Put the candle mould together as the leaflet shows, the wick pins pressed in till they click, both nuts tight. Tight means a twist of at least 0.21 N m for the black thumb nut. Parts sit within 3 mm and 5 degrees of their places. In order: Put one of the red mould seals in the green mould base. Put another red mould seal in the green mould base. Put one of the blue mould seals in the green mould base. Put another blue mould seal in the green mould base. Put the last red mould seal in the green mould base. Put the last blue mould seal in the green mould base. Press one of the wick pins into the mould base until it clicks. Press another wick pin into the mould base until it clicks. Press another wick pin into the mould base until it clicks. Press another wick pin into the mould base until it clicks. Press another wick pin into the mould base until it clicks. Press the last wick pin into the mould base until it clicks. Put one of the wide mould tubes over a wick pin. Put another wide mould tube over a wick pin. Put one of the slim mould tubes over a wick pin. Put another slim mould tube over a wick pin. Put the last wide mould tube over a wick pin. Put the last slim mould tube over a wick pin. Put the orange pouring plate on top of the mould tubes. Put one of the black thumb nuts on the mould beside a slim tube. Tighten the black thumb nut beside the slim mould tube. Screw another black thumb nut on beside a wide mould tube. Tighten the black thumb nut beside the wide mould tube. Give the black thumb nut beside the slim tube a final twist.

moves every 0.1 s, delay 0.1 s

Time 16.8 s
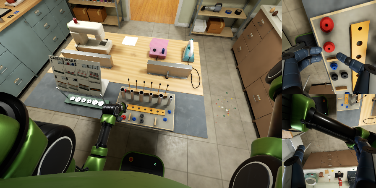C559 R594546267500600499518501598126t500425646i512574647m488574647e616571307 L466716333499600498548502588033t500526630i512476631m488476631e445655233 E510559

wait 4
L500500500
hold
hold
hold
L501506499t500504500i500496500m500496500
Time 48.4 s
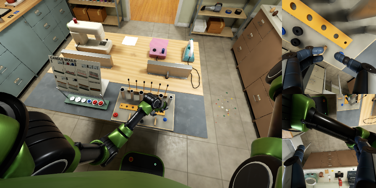C559 R594546266500600499518501598126t500425646i512574647m488574647e616571307 L531708335497600499595503530024t500521629i512480631m488480631e459656266 E510559

L531515487
L521510491
L510506495
hold
hold
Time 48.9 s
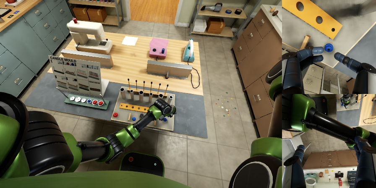C559 R594547266500600499518501598126t500425646i512574647m488574647e616571307 L547715329498600499596502529024t500521629i512480631m488480631e464655268 E510559

hold
hold
L499505498501500500500t500499499i500501499m500501499
L500512497t500497499i500503499m500503499
L499519496t500499500i500501500m500501500
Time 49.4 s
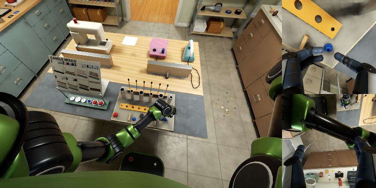C559 R594546266500600499518501598126t500425646i512574647m488574647e616571307 L547716329499600500596501529023t500520629i512480630m488480630e464655268 E510559

L499522497t500498499i500502499m500502499
L499519499t500499501i500502501m500502501
L499513500t500499500i500501500m500501500
L499507500t500498501i500502501m500502501
Lt500495500i500505500m500505500
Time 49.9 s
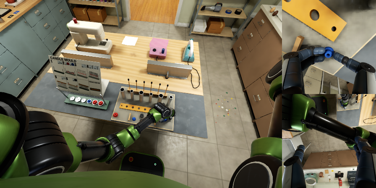C559 R594546266500600499518501598126t500425646i512574647m488574647e616571307 L547724328498600500596502529019t500518629i512483631m488482630e465655268 E510559

L499501499
Lt500495500i500505500m500505500
Lt500501500i500505500m500500501
Lt500498499i500501499m500501499
Lt500496497i500502498m500503498
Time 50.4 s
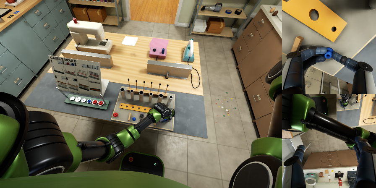C559 R594547266500600499518501598126t500425646i512574647m488574647e616571307 L547725328499600500596501529012t500515630i512487631m488486631e465655268 E510559

Lt500493496i500503498m500504498
L497496499
L495488500t500495497
L488479502i500504498
L478473506
L463469509
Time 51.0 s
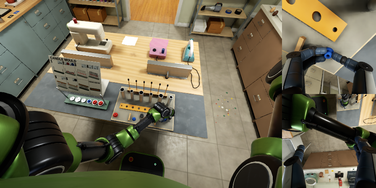C559 R594547266500600499518501598126t500425646i512574647m488574647e616571307 L546722328499600500596501529011t500514629i512487631m488486631e463655268 E510559

L450468513
L439467516500498500500
L431468519500497500500
L426469521500495501500
L424471522500495501500
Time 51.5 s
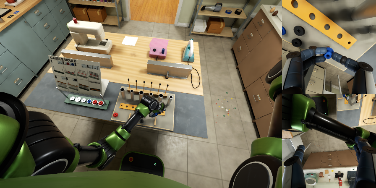C559 R594546266500600499518501598126t500425646i512574647m488574647e616571307 L525708334499600500595501531011t500514629i512487631m488486631e454657262 E510559

L423472523500494501500
L423472524500493501500
L423473526500493501500
L424474529500492501500
L424475531500492501500
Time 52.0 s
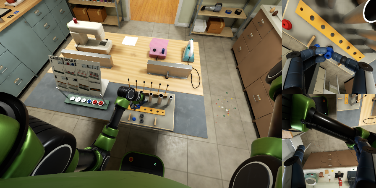C559 R594546266500600499518501598126t500425646i512574647m488574647e616571307 L493696344499600500592500539011t500514629i512487631m488486631e449657257 E510559

L425476532499491501500
L424477533499491501500
L424477533500491501500
L423479532500490501500
L422481531500490501500
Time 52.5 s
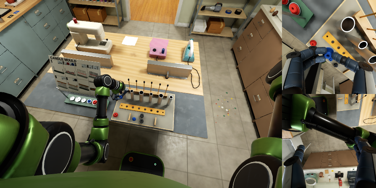C559 R594546266500600499518501598126t500425646i512574647m488574647e616571307 L462686358500600499586501551011t500514629i512487631m488486631e448656267 E510559

L421488528500490501500
L419496523500490501500
L418507516500490501500
L419517510500490501500
L421527504500490501500
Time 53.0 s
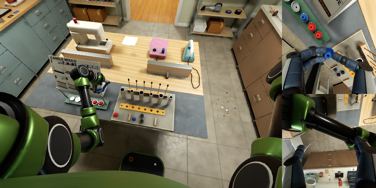C559 R594546266500600499518501598126t500425646i512574647m488574647e616571307 L429683369499600499578501563011t500514629i512487631m488486631e440653280 E510559

L424535499500491501500
L428542495501492501500
L433545494501494501500t500496498m500505497
L442546494
L453543495
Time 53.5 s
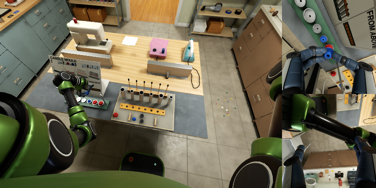C559 R594546266500600499518501598126t500425646i512574647m488574647e617571307 L400695370500600499570501571011t500514629i512487631m488486631e430650284 E510559

L466539496
L479534497
L489524498
L496514498
hold
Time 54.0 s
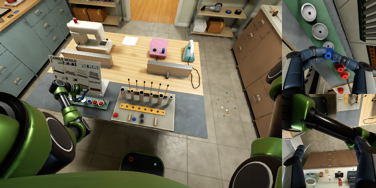C559 R594546266500600499518501598126t500425646i512574647m488574647e617571307 L383714368499600499569501573011t500515629i512487631m488486630e423647287 E510559

hold
hold
hold
hold
L501505499
L501510500
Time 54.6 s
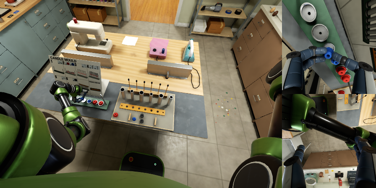C559 R594546266500600499518501598126t500425646i512574647m488574647e617571307 L382715368499600499568501573011t500515629i512487631m488486630e423647288 E510559

L501513500
L501513500
L501511499
L500508499
L500505499
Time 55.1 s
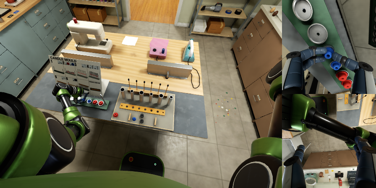C559 R594546266500600499518501598126t500425646i512574647m488574647e617571307 L383721369499600499569501573011t500515629i512487631m488486630e423647288 E510559

L500503499
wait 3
Lt500497499m500504498
Lt500499500i500501500m500501500
Lt500501500i500499500m500499500
Lt500502500i500498500m500498500
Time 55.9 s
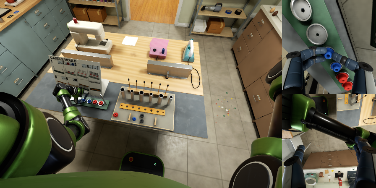C559 R594546266500600499518501598126t500425646i512574647m488574647e616571307 L382721369499600500569501573012t500515629i512487631m488486630e422647289 E510559

L500496498t500504500i500496500m500496500
L501489498t500501500i500499500m500499500
L504479495500502500500t500505500i500494500m500495500
L509473490500504500500t500508500i500492500m500492500
L519470481500509500500t500508501i500492500
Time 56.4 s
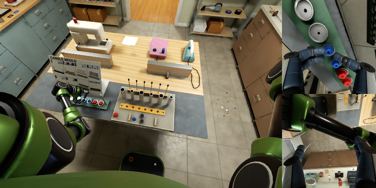C559 R594546266500600499518501598126t500425646i512574647m488574647e617571307 L383717368499600499569501572020t500519629i512482631m488482630e423647288 E510559

L529472471500512500500
L539476463501516500500
L546482458501518500500
L552487456500520500500
L555491457499520500500
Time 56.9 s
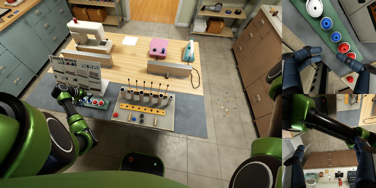C559 R594546266500600499518501598126t500425646i512574647m488574647e617571307 L397707355498600501582501557033t500525630i512476631m488475631e433653276 E510559

L558493462499520500500
L561494468499519499500
L564494475499518499500
L566496480499517499500
L566503486499515499500
